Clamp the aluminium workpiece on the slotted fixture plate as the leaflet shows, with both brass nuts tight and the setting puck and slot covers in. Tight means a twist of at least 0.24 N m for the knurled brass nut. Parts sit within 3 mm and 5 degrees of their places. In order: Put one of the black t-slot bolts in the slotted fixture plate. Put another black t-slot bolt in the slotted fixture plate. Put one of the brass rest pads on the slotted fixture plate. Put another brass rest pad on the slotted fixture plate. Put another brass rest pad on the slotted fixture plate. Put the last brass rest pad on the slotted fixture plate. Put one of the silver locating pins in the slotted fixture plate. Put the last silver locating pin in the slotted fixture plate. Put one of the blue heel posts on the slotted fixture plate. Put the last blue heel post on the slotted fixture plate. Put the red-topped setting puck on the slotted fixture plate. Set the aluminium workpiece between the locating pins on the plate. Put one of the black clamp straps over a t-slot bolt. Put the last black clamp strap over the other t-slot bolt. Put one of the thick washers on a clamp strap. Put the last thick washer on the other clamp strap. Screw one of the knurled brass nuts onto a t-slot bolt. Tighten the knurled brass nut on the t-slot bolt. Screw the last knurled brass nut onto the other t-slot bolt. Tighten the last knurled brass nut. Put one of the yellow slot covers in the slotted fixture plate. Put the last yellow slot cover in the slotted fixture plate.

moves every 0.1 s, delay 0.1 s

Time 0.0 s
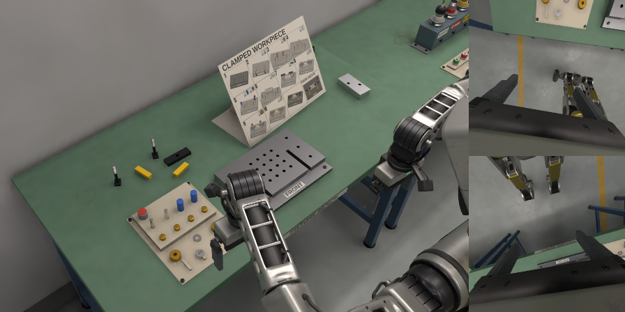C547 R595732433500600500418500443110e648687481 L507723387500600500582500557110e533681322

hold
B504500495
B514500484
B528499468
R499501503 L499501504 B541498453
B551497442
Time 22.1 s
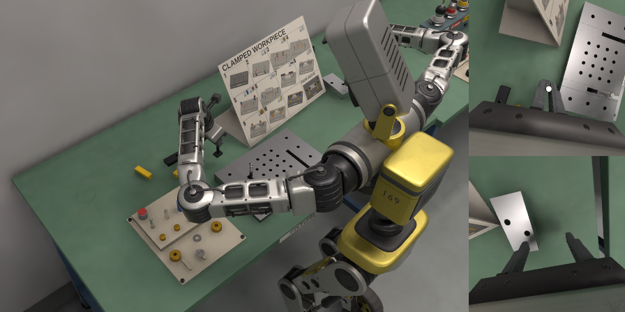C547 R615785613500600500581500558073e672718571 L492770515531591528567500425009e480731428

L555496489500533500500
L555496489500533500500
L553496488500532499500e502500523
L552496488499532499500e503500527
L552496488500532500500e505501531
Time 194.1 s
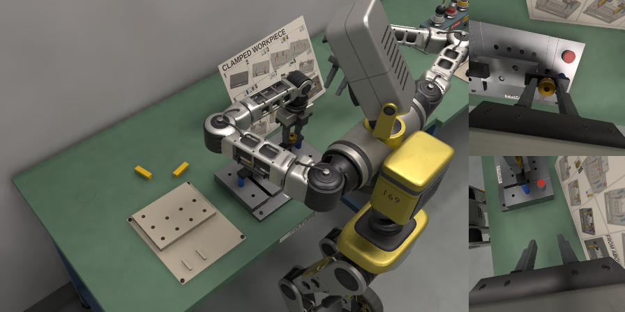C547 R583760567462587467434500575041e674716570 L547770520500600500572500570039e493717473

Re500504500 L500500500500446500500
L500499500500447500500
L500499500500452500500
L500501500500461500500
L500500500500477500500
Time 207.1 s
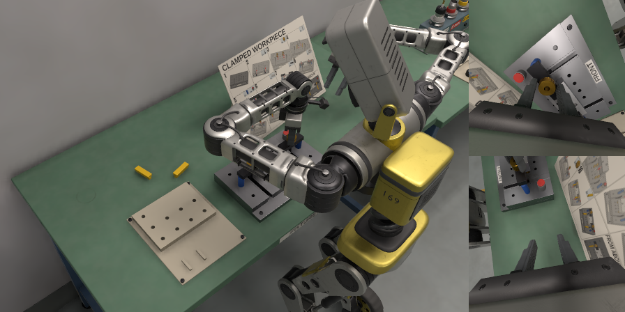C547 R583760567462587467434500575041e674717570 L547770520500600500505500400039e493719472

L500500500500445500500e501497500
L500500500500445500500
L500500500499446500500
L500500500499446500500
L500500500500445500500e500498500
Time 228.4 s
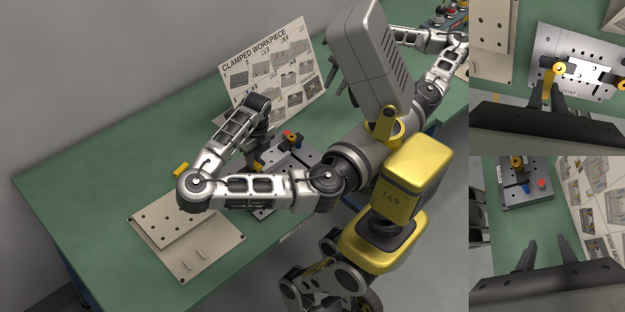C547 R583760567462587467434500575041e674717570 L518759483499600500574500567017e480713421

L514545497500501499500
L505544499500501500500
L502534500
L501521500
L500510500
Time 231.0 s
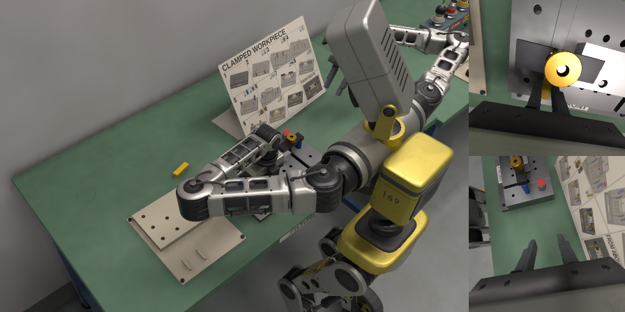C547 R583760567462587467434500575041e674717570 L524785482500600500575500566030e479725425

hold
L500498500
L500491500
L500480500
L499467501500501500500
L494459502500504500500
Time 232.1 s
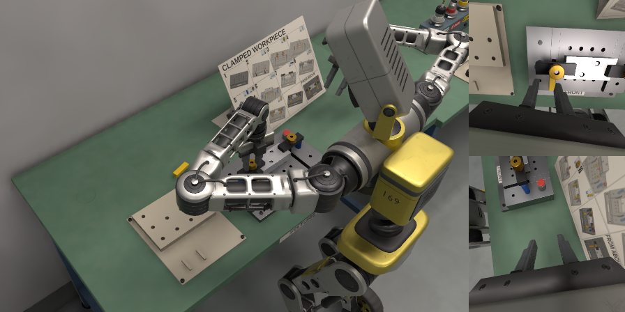C547 R583760567462587467434500575041e674717570 L512763486500600500588500547030e479716422

L453508517500528500503e500503502
L454509517500528501500e499503505
L454509518501528501500e500503509
L454510518501528501500e499504512
L453510518500527501500e499504516
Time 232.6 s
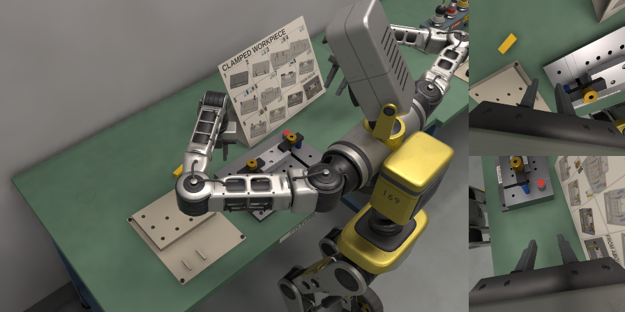C547 R583760567462587467434500575041e674717570 L487766495501600500600499496033e479718424

L454512517500527501500e499503519
L457518517500526501500e500504521
L463527515501522501500
L472534511501517501500
L484533506500510501500
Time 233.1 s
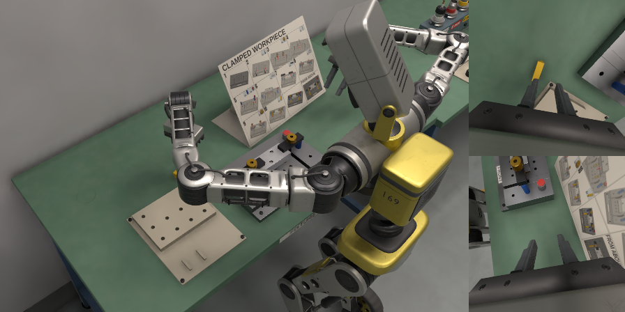C547 R583760567462587467434500575041e674718570 L463775504501600500587499450033e479721434

L494527503500504501500
L499516501
hold
L500501500
hold
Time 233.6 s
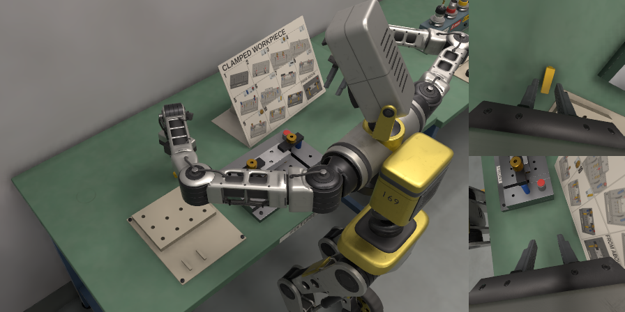C547 R583760567462587467434500575041e674718570 L458787506500600500582500442033e480726437

hold
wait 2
L501504500
L501508500
L501511500
L501511500500500500494
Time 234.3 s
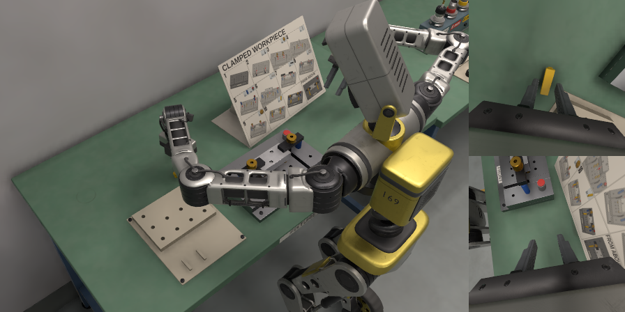C547 R583760567462587467434500575041e674718570 L459788506500600500582500442033e480727437

L500507500
L500503500500500500473
hold
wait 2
L500499500
L501491500500501500500
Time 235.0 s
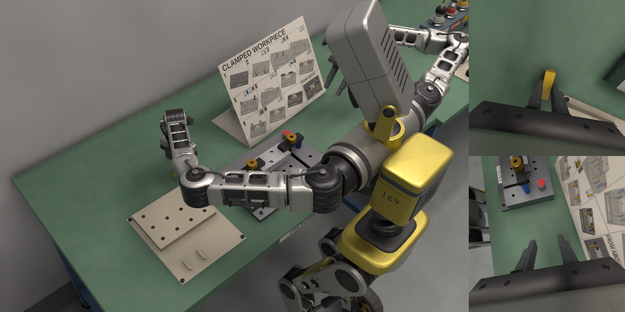C547 R583760567462587467434500575041e674718570 L459792506500600500582500442017e480728437

L505482501500503500500
L518474501500509500500
L531470501500517500500
L541474501500522500500e499488493
L548480502500525499500e499488498
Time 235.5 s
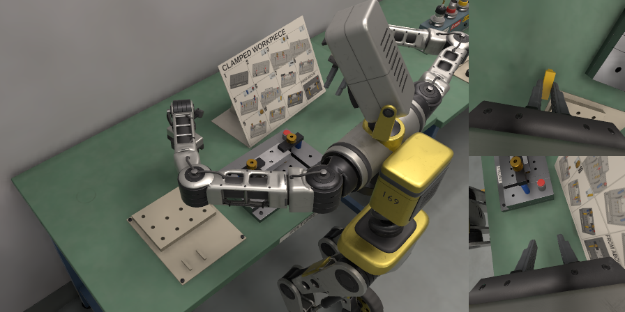C547 R583760567462587467434500575041e674718570 L467781506500600500572500431017e479724435

L550484502500527499500
L550485501499527500500
L550484502500527500500
L551486502500527499500
L551486502499527499500
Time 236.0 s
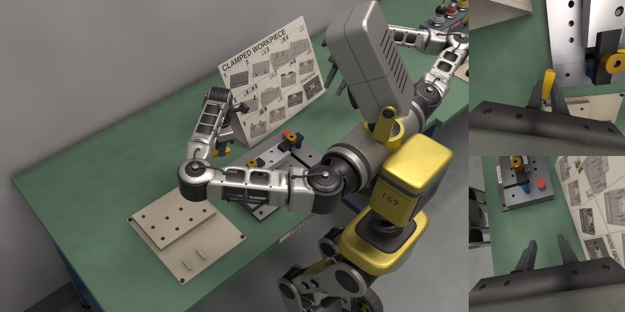C547 R583759567462587467434500575041e674718570 L494771507499600500530501405017e479720436

L550485502499527500500
L550485502500526500500
L550486502500526499500
L550486502500527499500
L550485502500527499500e513488534
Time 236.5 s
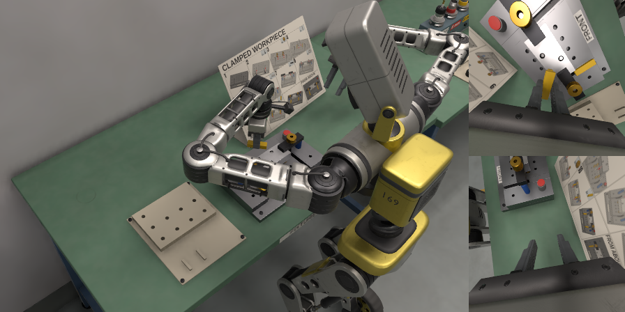C547 R583760567462587467434500575041e674718570 L522763508499600500479500402017e482717449

L550487502500527500500
L550492502500526500500
L546506502500524499500
L540521502500521499500
L525537501500514499500
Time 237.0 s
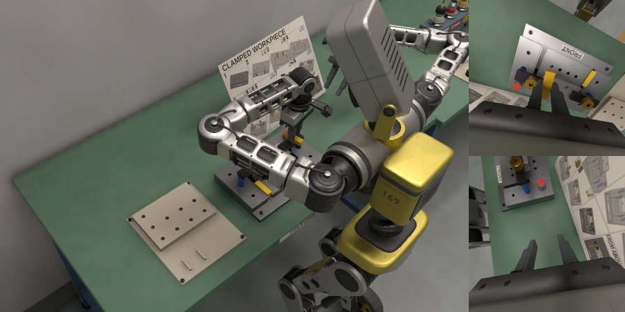C547 R583760567462587467434500575041e674717570 L549759510500600500434500425017e490713468

L511545500500506499500
L503541499500502500500
L500530500
L500517500
L500506500
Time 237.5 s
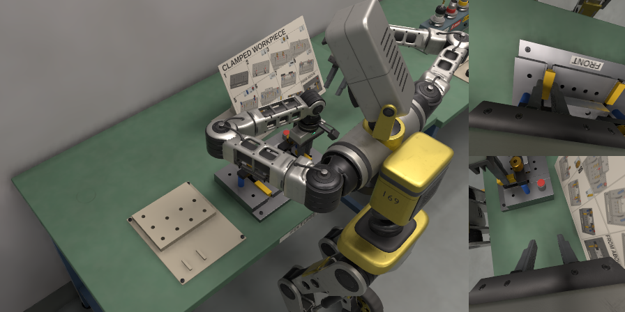C547 R583760567462587467434500575041e674717570 L556780510500600500424499435017e494724474

L499501500
hold
L500500500
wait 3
L500502500
L500504499
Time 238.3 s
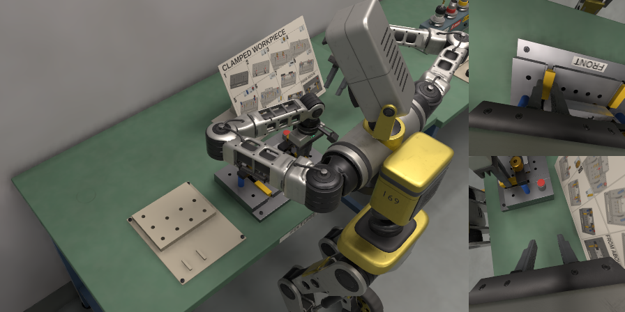C547 R583760567462587467434500575041e674717570 L556781510500600500425500434017e494725474

L500505499
L500504500
L500504500
L500505500
L500505500
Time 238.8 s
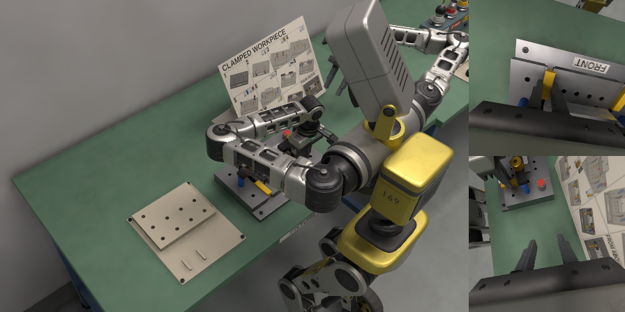C547 R583760567462587467434500575041e674717570 L556784510500600500425500434017e494727473

L500505500
hold
hold
L500501500500499500513
hold
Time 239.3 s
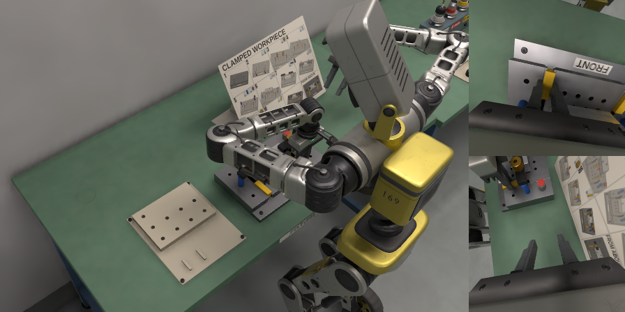C547 R583760567462587467434500575041e674717570 L556785510500600500425500434017e494727473

hold
hold
L500499500
L500493500
L502484498e499488501
L505474494
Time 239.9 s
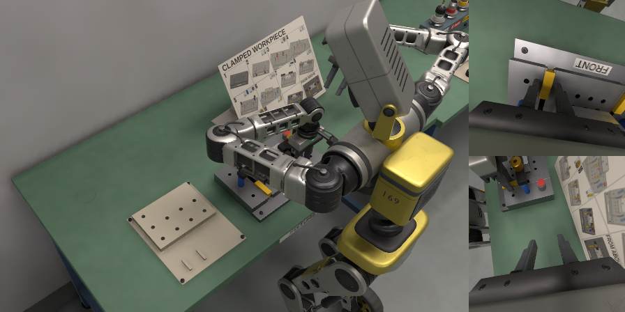C547 R583760567462587467434500575041e674717570 L556784510500600500425500434030e494727473

L508465490
L510460488
L511459487
L511460487
L510463489
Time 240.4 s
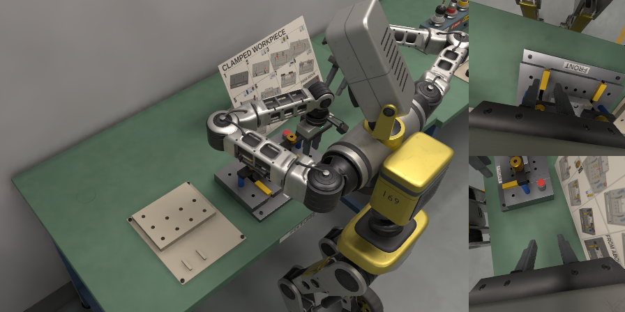C547 R583760567462587467434500575041e674717570 L560765504500600500425500434030e495716475

L508472492
L505482494
L502492497
hold
hold
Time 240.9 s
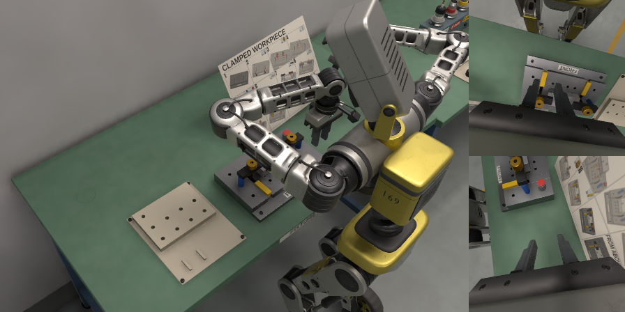C547 R583760567462587467434500575041e674717570 L564752500500600500425500434030e497708477

hold
hold
hold
hold
hold
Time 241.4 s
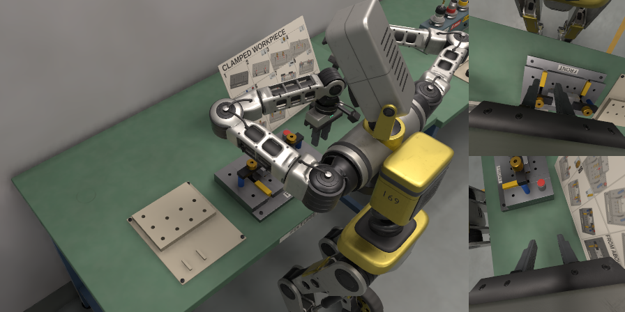C547 R583760567462587467434500575041e674717570 L564752500500600500425500434030e497708477

hold
hold
hold
hold
hold
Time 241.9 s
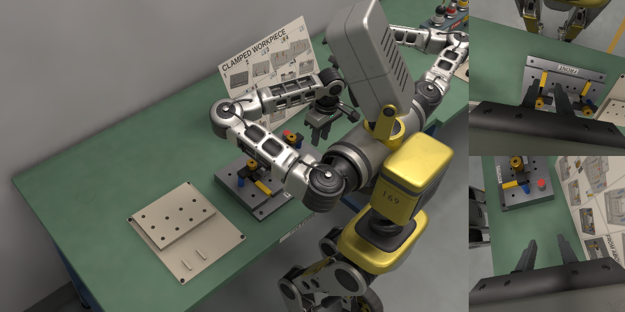C547 R583760567462587467434500575041e674717570 L564752500500600500425500434030e497708477

done
